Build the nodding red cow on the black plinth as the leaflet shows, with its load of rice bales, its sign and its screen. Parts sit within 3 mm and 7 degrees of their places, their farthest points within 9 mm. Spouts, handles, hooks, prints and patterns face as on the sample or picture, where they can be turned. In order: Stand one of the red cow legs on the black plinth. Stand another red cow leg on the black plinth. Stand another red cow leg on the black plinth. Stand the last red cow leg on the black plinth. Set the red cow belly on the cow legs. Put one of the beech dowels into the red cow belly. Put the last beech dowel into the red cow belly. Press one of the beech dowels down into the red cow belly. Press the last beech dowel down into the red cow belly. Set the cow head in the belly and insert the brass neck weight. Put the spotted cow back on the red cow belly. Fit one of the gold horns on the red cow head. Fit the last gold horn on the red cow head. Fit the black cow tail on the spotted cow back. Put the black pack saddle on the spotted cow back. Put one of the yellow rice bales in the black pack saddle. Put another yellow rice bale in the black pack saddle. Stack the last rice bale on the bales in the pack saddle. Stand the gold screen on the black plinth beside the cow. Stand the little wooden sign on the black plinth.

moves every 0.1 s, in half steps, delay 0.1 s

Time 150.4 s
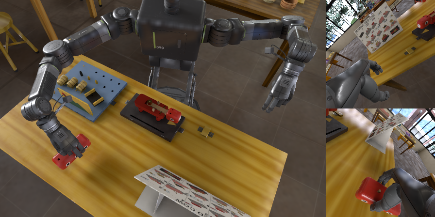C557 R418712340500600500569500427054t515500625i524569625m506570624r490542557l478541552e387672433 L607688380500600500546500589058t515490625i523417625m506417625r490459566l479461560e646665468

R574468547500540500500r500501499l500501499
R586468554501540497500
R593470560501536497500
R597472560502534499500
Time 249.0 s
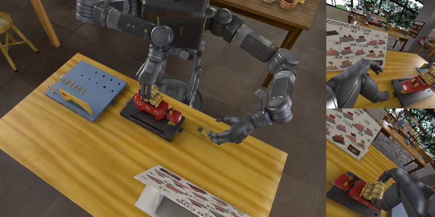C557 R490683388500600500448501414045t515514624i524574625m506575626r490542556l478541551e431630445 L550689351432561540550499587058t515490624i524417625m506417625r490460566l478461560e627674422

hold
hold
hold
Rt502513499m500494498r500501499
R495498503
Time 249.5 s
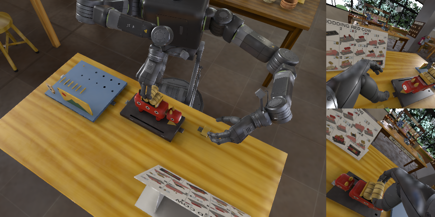C557 R490683388500600500449501414045t515514624i524574625m506575626r490542556l478541551e431630445 L550689351431561540550499587058t515490624i524417625m506417625r490460566l478461560e627674422

hold
hold
R498498504
hold
hold
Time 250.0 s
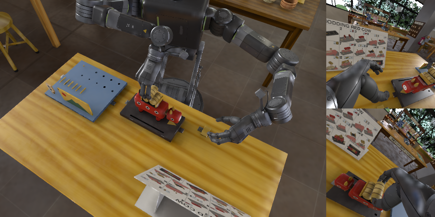C557 R490683388501600500449501414045t516514624i524574625m506574625r490543556l478541551e430630445 L550689351431561540550499587058t515490624i524417625m506417625r490460566l478461560e627674422

R498502504501504502500
R497506502503506501500
R497506502
R497504502
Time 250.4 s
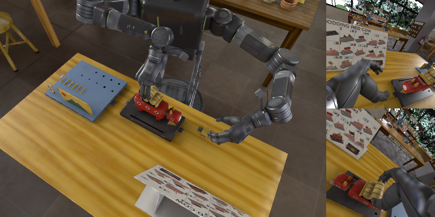C557 R489684388500600502446501416045t516514624i524574625m506574625r490543556l478541551e431630444 L550689351431561540550499587058t515490624i524417625m506417625r490460566l478461560e627674422

R498502504
R499502503
hold
Rt500513499
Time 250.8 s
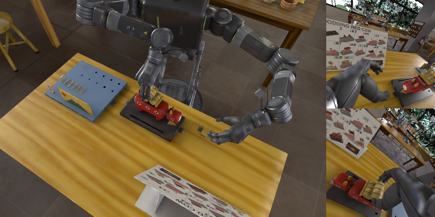C557 R489685388500600502446501416045t516514624i524574625m506574625r490543556l478541551e431631444 L550689351431561540550499587058t515490624i524417625m506417625r490460566l478461560e627674422

hold
hold
Rt500507499i500497499m500498499
R498496504t500500499i500501500m500500501
Rt500499500m500501500
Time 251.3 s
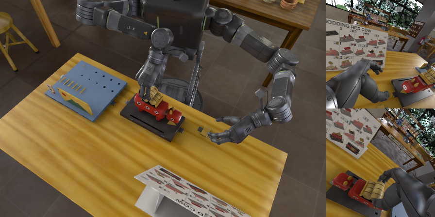C557 R489685388500600502446501416046t516513624i524574625m506575625r490543556l478541551e431631444 L550689351431561540550499587058t515490624i524417625m506417625r490460566l478461560e627675422

Rt500499500i500502500m500501500
R499498503t500498500i500502500m500502499
R499496503t500498500i500503500m500503500
R499486503t500493500i500510500m500510500r500499504l500500502
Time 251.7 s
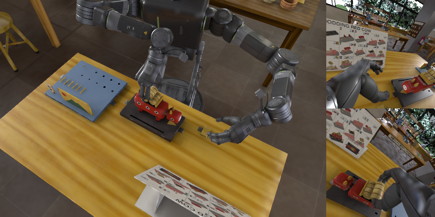C557 R489685388500600502446501416050t516511624i524576625m506577625r490543556l478541551e431631444 L550689351432561540550499587058t515490624i524417625m506417625r490460566l478461560e627675422

R498472501t500494500i500510500m500510500r500499503l500499503
R498462501t500497500r500498507l501498506
R499462503m500503500r500499504l500499504
R499474503
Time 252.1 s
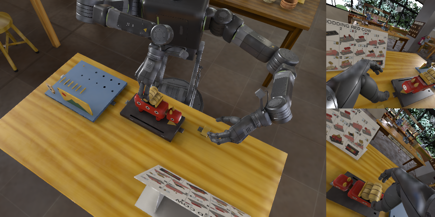C557 R489680388500600502446502416066t515506624i524586625m506587625r490541561l479540555e431628445 L550689351431561540550499587058t515490624i524417625m506417625r490460566l478461560e627674422

Rr500500502l500500502
hold
Rr500500502
Rr500500502l501500502
R492490505499500498500t500506500i500494500m500494500r500499502
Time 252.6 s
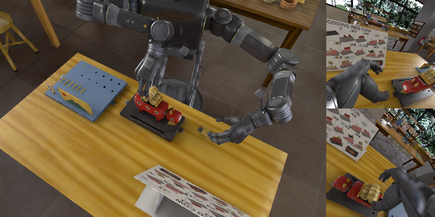C557 R489677388500600502446501416066t515506624i524587625m506587625r490541564l478540558e432628446 L550689351432561540550499587058t515490624i524417625m506417625r490460566l478461560e627675422

R478478507496500493500t500512500i500489500m500489500
R450480511491500489500t499512500i500488500m500488500e444498531
R415498516491498489500t499511500i500488500m500488500e411512547
R391514522492498488500t500510500i500495500m500490500e394530558
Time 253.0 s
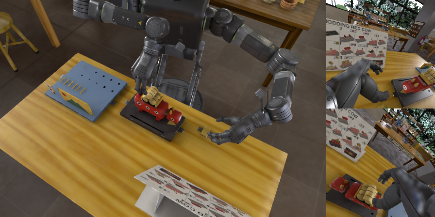C557 R480675390506600497447500415040t515518624i524574625m506574625r490540566l479540560e421628452 L550689351431561540550499587058t515490624i524417625m506417625r490460566l478461560e627674422

R382524523495500489500t500508500i500495500m500495500e396540564
R384524522495500492500t500503500i500496500m500497500e405542570
R388524521496500493500i500499500e416544573
R389526523496498493500t500504499i499497499m500496499r500500499l500500499e421546581
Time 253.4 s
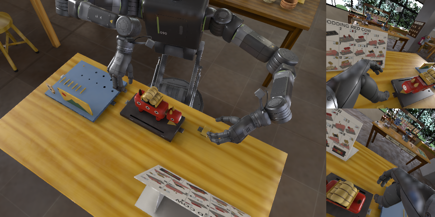C557 R459680393512599493447501415028t515525625i524568625m506568625r490540566l479540560e400637466 L550689351432561540550499587058t515490624i524417625m506417625r490460566l478461560e627674422

R388526521495498492500t500501500i500499500m500499500r500501500l500499500e430546587
R384528522494500490500t500504500i500498500m500499500
R385526521494500490500t500499500i500500501m500501500r500500501
R388526521493500493500m500501500
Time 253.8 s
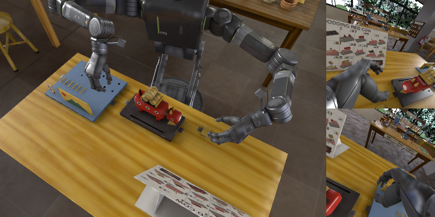C557 R436686397519598490448501415024t515528624i524567625m506566625r490541566l479539560e386648485 L550689351431561540550499587058t515490624i524417625m506417625r490460566l478461560e627675422

R388526521494500494500
R386528523496500493500e475538584
R386528523495500492500e484532576
R390528520495500492500
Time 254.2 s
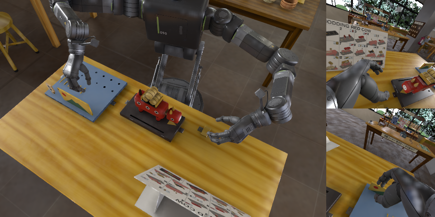C557 R413691401524596486448501414026t515526624i524567626m506567625r490540566l479539560e381656503 L550689351432561540550499587058t515490624i524417625m506417625r490460566l478461560e627674422

R390532520494498490500
R407532519492498491500
R438534514492500491500
R471526507493500493500
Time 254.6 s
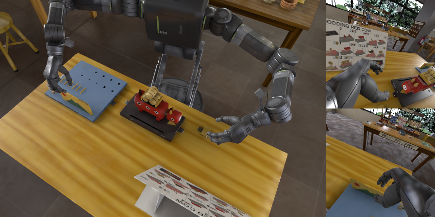C557 R392698405531593482449500414026t515526624i524567626m506567625r490540566l479539560e380662513 L550689351432561540550499587058t515490624i524417625m506417625r490460566l478461560e627674422

R490512504
hold
hold
hold
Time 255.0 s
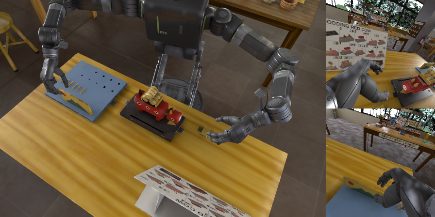C557 R390701405533592480449500414026t515526624i524567626m506567625r490540566l479539560e380663515 L550689351432561540550499587058t515490624i524417625m506417625r490460566l478461560e627674422

R501498502
hold
R503498501
R504498500
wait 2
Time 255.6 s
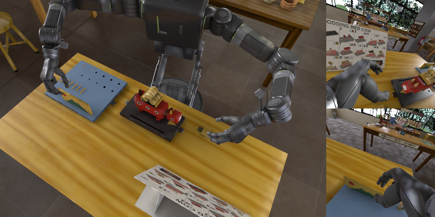C557 R391701405533592480449500414026t515526624i524567626m506567625r490540566l479539560e380663514 L550689351432561540550499587058t515490624i524417625m506417625r490460566l478461560e627674422

hold
R499506503t500504500i500493499m500496500
R499514503
R499520503502500499500t500504500m500496500
R499522503t500504500i500496500m500496500
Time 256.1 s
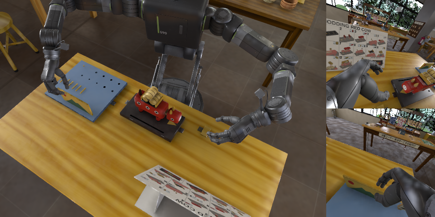C557 R390705405534592481449500414017t515530624i524561625m506563625r490540566l479539560e380663514 L550689351432561540550499587058t515490624i524417625m506417625r490460566l478461560e627674422

R501520502i500496500m500496500
R501512502t500503500i500496500m500496500
R501504502t500504500i500496500m500496500
Ri500496500m500496500
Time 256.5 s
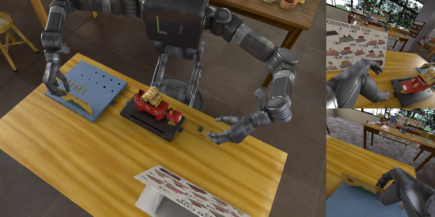C557 R391707405534592481449501414009t515534624i524556625m506559625r490540566l479539560e380664514 L550689351432561540550499587058t515490624i524417625m506417625r490460566l478461560e627674422

Rt500504500i500496500m500495500
Rt500504500i500495500m500495500
Rt500499500i500501500m500495500
Rt500503499i499498499m500499499
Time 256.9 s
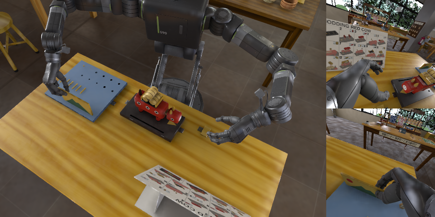C557 R390707405534592481449500414003t515535625i524553626m507554626r490540566l479539560e380664514 L550689351432561540550499587058t515490624i524417625m506417625r490460566l478461560e627674422

Rt501511496i499495498m499497498r500500498l500501498
Rt502519493i498492497m499495496r500500497l501500497
Rt502519493i498491496m499493496l501500497
Rr500500497l501501497
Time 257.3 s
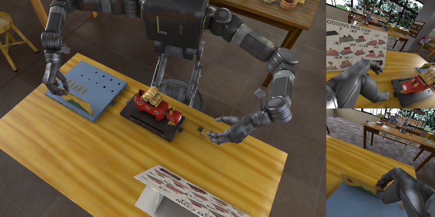C557 R390707405534592481449501414001t515537624i523553625m506554625r490540564l479539557e380664514 L550689351432561540550499587058t515490624i524417625m506417625r490460566l478461560e627674422

Rr500500497l501500497
Rl500500498
Rr500500497l500500498
hold
hold
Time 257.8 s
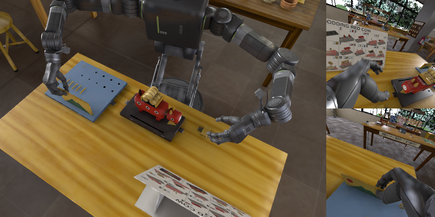C557 R390707405534592481449500414001t515537624i524553625m506554625r491540560l479540553e380664514 L550689351432561540550499587058t515490624i524417625m506417625r490460566l478461560e627674422

R501472502r499501498l500501498
R507448500
R541444490501500502500
R581460479r500501498l500501499e500476460
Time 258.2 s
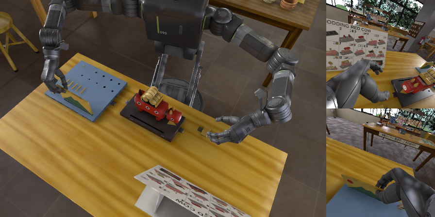C557 R393700404533592481449500414001t515537624i524553625m506553624r490541558l479540552e380662513 L550689351432561540550499587058t515490624i524417625m506417625r490460566l478461560e627674422

R605476471504500502500
R613482469
R616488469r500502499l500501500
R614492470
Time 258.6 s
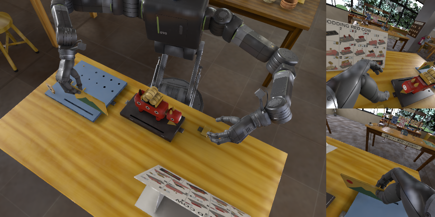C557 R416696397532593482449501414001t515537624i524553625m506554624r490542556l478542551e381658500 L550689351432561540550499587058t515490624i524417625m506417625r490460566l478461560e627675422

R612494471500500500500e522476415
R611494470501500502500e529470411
R613492469e537470405
R613492469e544472406
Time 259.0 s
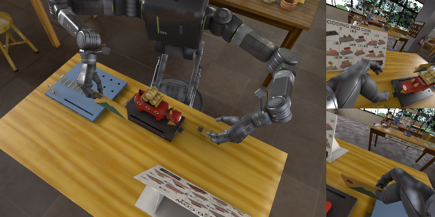C557 R439695391531593483449501414001t515537624i524553625m506554624r490543556l478542551e386652482 L550689351432561540550499587058t515490624i524417625m506417625r490460566l478461560e627674422

R614494470502500499500
R611492470
R609496471501500502500
R604502474501500502500e572480416
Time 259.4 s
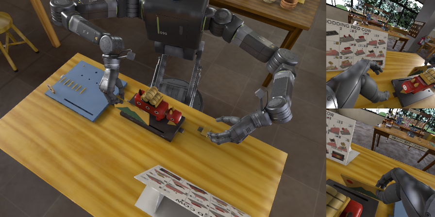C557 R466695383530594484449502414001t515537624i524553625m506554624r490543556l478542551e398648463 L550689351432561540550499587058t515490624i524417625m506417625r490460566l478461560e627675422

R574516482e556496439
R537528491501500502500e529506467
R511524498e510510486
R501506502e504504495 L496494505500500500500
